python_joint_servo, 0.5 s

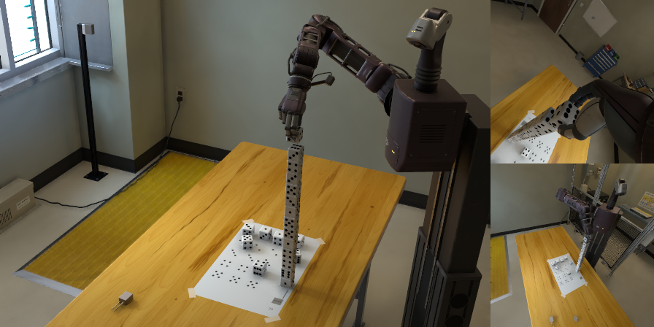R joints 123 43 -102 124 104 -51 18, 395 -14 533, 0 -1 -100, 45 89 0, 32, tips 12 15 105, 20 60 105, 5 60 105, -9 36 47, -18 35 42. Torso joints 880. Base. Camera 661 1537 1261, -7 -88 -47, -100 7 2
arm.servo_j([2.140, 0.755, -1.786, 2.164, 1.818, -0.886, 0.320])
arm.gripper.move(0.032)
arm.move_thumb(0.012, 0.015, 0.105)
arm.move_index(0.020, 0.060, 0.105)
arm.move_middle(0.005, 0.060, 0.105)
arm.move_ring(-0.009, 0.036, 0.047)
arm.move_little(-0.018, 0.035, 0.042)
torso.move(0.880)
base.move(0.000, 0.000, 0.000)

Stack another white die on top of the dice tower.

arm.servo_j([2.136, 0.748, -1.793, 2.192, 1.790, -0.868, 0.360])
arm.gripper.move(0.018)
arm.move_thumb(0.014, 0.031, 0.101)
arm.move_index(0.019, 0.051, 0.103)
arm.move_middle(0.005, 0.052, 0.102)
arm.move_ring(-0.009, 0.036, 0.046)
